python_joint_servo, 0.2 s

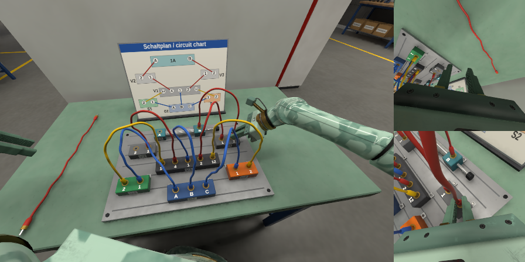R joints 79 34 -84 87 115 -60 -21, 543 -51 66, 10 63 -77, 99 -16 0, 13. L joints 52 131 -67 120 -63 57 107, 271 519 180, 36 -23 -90, 56 83 1, 34. Torso joints 340. Base. Head 12 47. Camera 143 17 495, 66 14 -74, 21 -98 0
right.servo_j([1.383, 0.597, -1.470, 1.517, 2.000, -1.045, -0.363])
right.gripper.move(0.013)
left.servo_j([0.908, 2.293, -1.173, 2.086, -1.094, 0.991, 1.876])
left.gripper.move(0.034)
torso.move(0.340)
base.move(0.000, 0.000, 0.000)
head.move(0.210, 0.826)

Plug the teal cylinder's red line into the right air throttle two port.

right.servo_j([1.385, 0.596, -1.469, 1.516, 2.004, -1.048, -0.362])
right.gripper.move(0.026)
left.servo_j([0.907, 2.292, -1.174, 2.086, -1.095, 0.990, 1.877])
head.move(0.208, 0.826)
